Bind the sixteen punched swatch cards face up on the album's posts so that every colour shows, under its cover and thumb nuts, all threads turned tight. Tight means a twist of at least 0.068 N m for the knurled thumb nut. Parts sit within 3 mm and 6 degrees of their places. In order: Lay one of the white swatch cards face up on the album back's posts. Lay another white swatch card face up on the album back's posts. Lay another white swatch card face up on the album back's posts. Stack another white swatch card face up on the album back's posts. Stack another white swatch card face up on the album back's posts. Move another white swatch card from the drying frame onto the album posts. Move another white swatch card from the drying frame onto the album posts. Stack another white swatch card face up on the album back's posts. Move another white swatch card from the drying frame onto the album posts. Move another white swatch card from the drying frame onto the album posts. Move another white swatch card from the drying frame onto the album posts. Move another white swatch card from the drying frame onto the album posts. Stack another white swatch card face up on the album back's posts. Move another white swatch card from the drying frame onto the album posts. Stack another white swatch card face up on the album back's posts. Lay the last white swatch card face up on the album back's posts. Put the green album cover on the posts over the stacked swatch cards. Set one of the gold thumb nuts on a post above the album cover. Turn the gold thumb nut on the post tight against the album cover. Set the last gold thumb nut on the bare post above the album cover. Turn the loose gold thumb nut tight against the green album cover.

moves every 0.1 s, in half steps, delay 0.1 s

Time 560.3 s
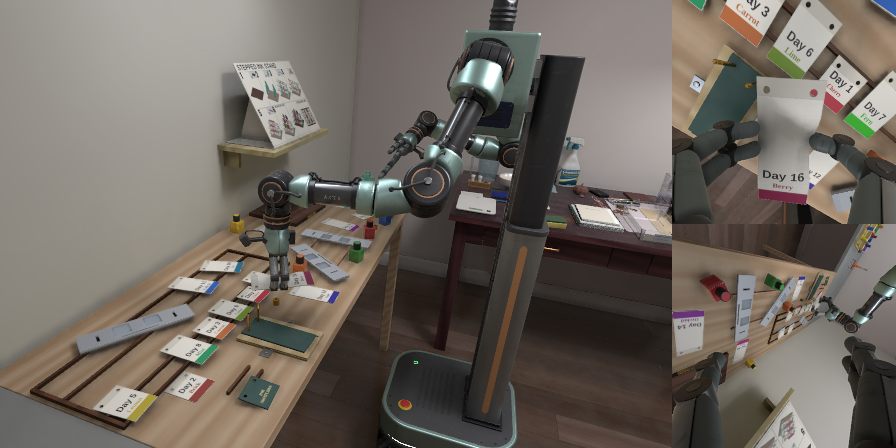C522 R547583603441550436513428432126t500425646i512574647m488574647e659572627 L472625471498600496482504598047t500534632i512469630m488469631e552559463

L513494435492540500500
L512496437490540499500
L513500441490540499500
L512506449490540499500
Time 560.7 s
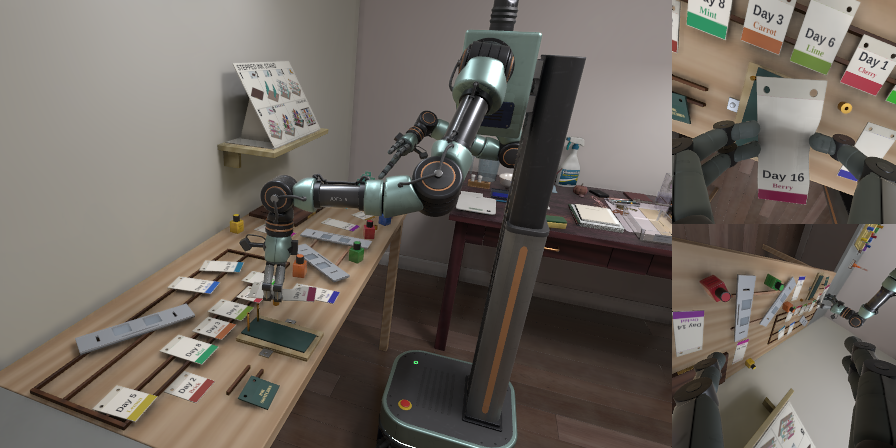C522 R547584603441550436513428432126t500425646i512574647m488574647e658572627 L474625458497599491511510599047t500534632i512469630m488469631e555554456

L512512460492538498500
L507516477494528498500
L505516491496516499500
L502510499
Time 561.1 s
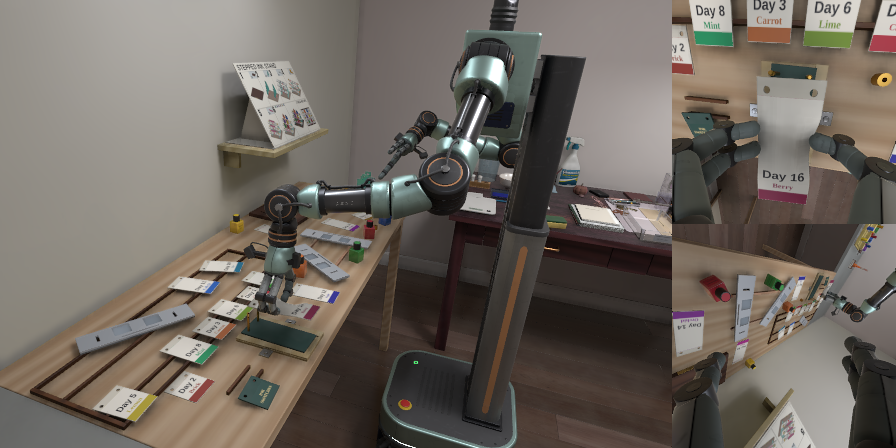C522 R547584603441550436513428432126t500425646i512574647m488574647e658572627 L476628450495599486535514593047t500534632i512469630m488469631e556554455

L502502501498502501500
L502498501
hold
hold
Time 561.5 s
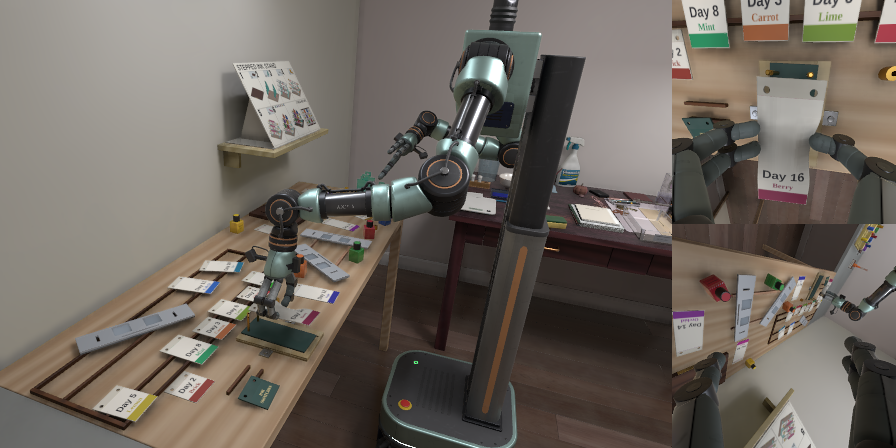C522 R547584603441550436513428432126t500425646i512574647m488574647e658572627 L475629450495599486536515592047t500534632i512469630m488469631e556554455

hold
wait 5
L491502502501500496500
L482506503502500494500
L482508505502500494500
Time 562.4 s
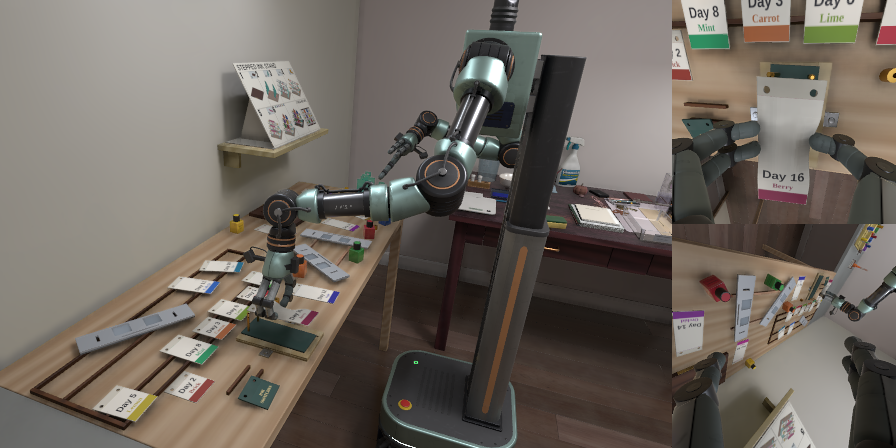C522 R548583603441550436513428432126t500425646i512574647m488574647e658572627 L474630450497599486536514592047t500534632i512469630m488469631e553556458

L486506504502500494500
L494506505
L499506502
L502504501
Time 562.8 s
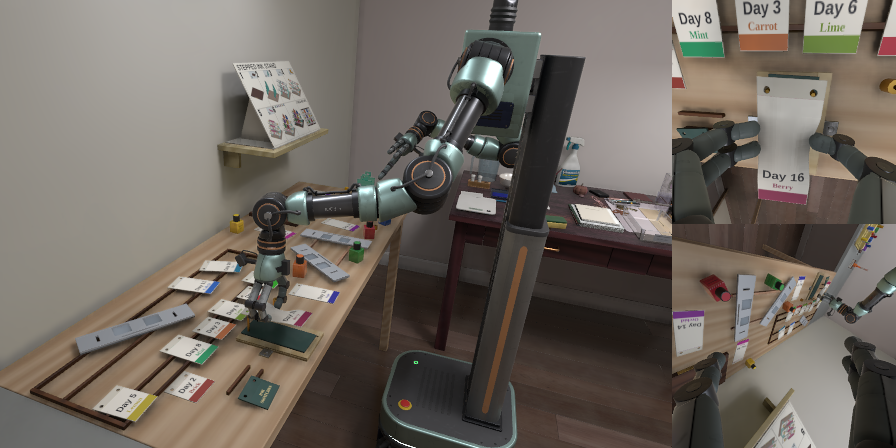C522 R547584603441550436513428432126t500425646i512574647m488574647e659572627 L471632451500599487536512592047t500534632i512469630m488469631e550557462

L501500502499500498500
hold
L503498503499500498500
L504498499
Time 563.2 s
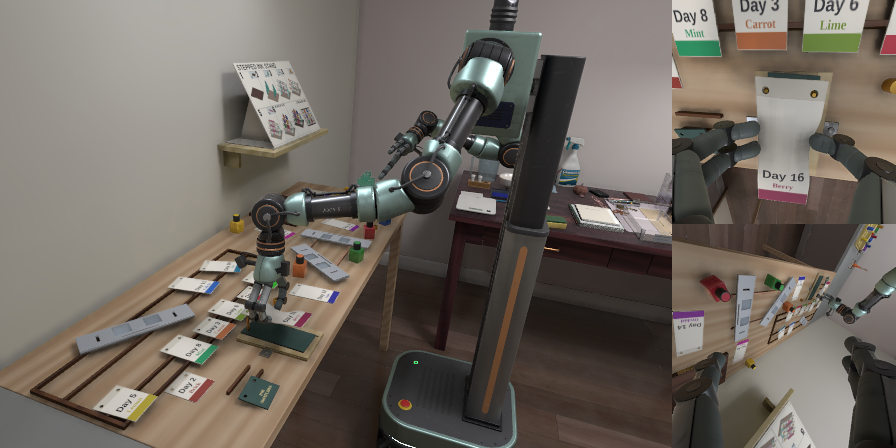C522 R547584603441550436513428432126t500425646i512574647m488574647e658572627 L471632451501599487536512592047t500534632i512469630m488469631e549557463

hold
L503498497
L501498498
L500500500
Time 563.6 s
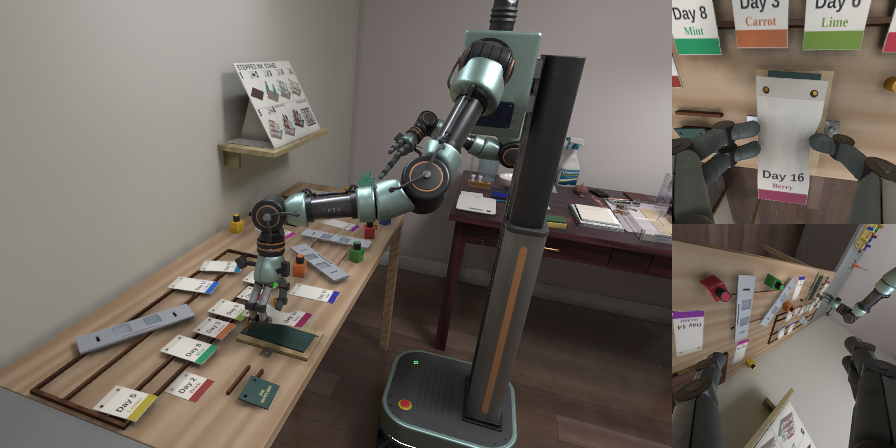C522 R547583603441550436513428432126t500425646i512574647m488574647e659572627 L472632451501599486536512592047t500534632i512469630m488469631e549557463

L501500502499500498500
L503500503
hold
hold
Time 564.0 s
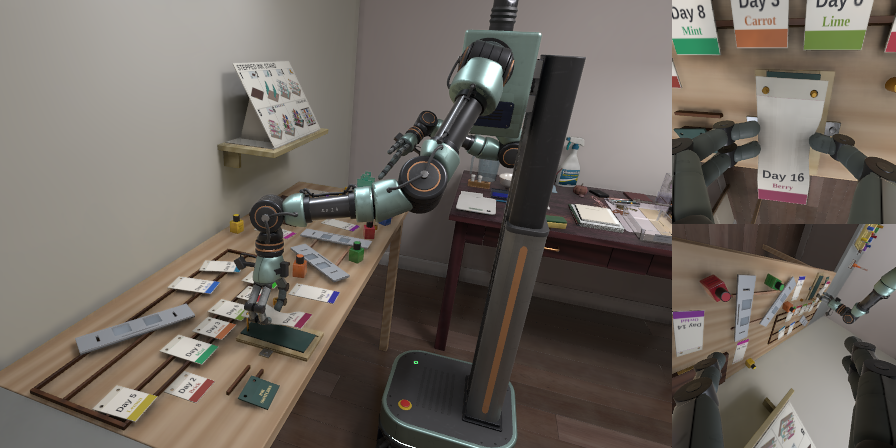C522 R547584603441550436513428432126t500425646i512574647m488574647e658572627 L472633451502599486537512592047t500534632i512469630m488469631e548557464

hold
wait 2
L502504501500500506500
L502510501501500511500
L502512501
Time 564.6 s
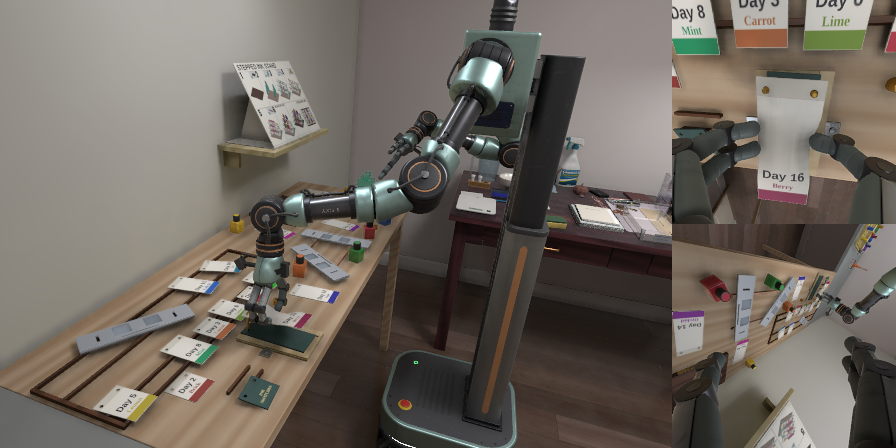C522 R547584603441550436513428432126t500425646i512574647m488574647e658572627 L472634451500599486536513592047t500534632i512469630m488469631e550558463

L502512501
L501514502
L504514501
L502514501
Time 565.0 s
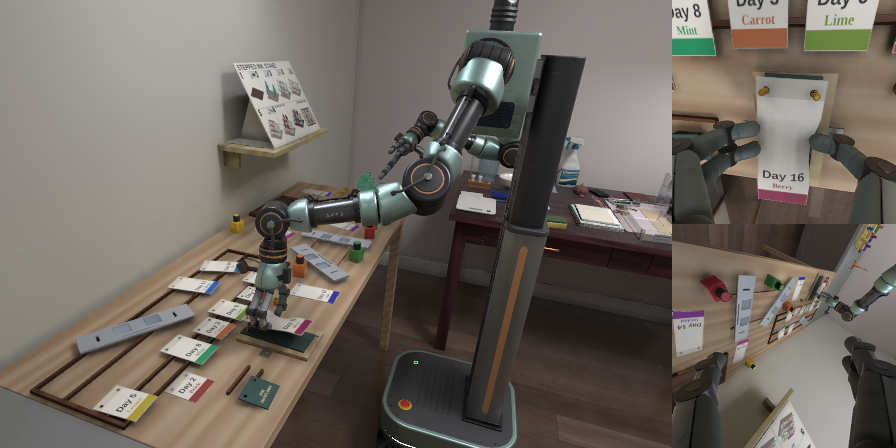C522 R547584603441550436513428432126t500425646i512574647m488574647e658572627 L471637451498599486536513592047t500534632i512469630m488469631e549559464

L500514500
L501514502
L504510501t500499499i500501500m500502499
Lt500499500m500501500
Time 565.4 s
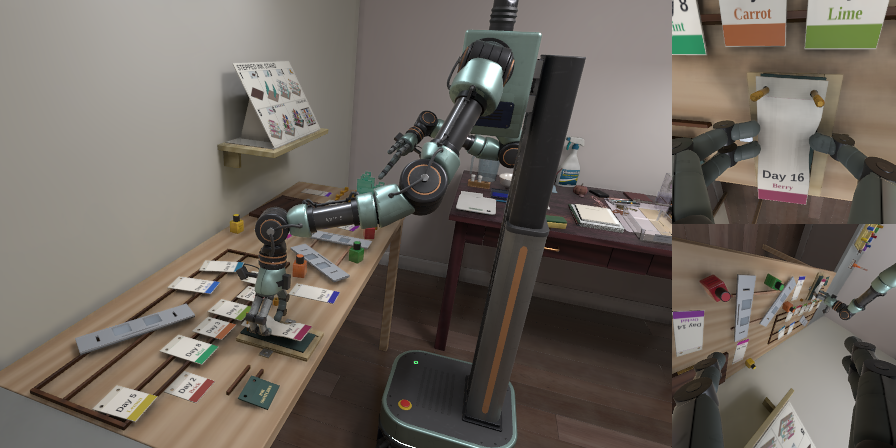C522 R547584603441550436513428432126t500425646i512574647m488574647e658572627 L471641451498599486536513592047t500534632i512469630m488469631e548559466

L502498501504500501500t500501501i500499500m500499500
L504494501511502499500t500502504i500497502m500497502
L504490501515502498500t500503504i500496504m500496503
L502486501515500498500t500504506i500496506m500496505
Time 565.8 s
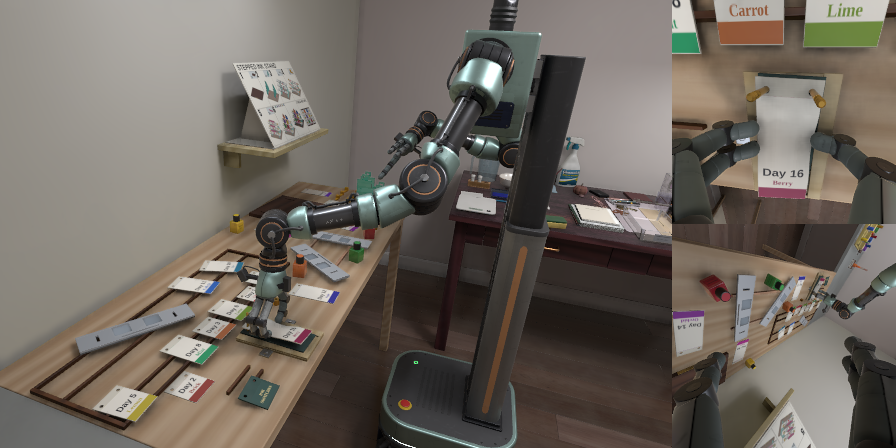C522 R547584603441550436513428432126t500425646i512574647m488574647e659572627 L472641451498600491537509593051t500536634i512467632m488467632e548558465

L501486502515500498500t500506508i500496509m500495509
Lt500505506i500497508
L504496501504500499500i500495506m500495506
L504496501t500502501i500497503m500497503
